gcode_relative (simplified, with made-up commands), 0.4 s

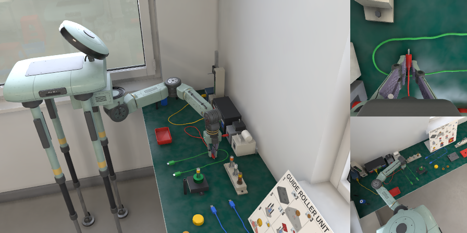R 708 -231 19, 0 0 -100, -100 -8 0, 12. Base. Camera 322 -1508 1175, 12 82 -56, 98 -19 -6

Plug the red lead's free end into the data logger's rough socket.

G91 G1 X1.4 Y5.5 Z58.2 A0.0 B0.0 C0.0 S0.0
